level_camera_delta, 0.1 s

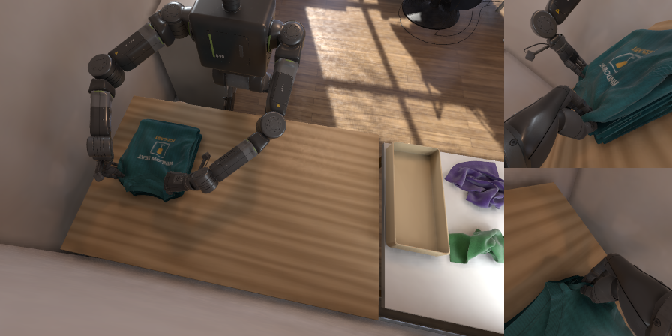R -563 990 402, 31 95 4, -94 31 -10, 0, tips 15 39 125, 21 53 126, 1 51 126, -13 47 121, -28 49 109. L -326 990 364, -31 95 5, 93 31 -17, 5, tips 15 -31 125, 22 -52 126, 3 -51 126, -12 -48 122, -27 -49 110. Base. Camera 1070, -1 92 40, 100 1 0

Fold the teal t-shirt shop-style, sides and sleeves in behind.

R500499500t505540479i497475488m504488494r500500500l500501500 L501501500500500500495t501480494i498511496m501506497r500501500l500500500 B500500500
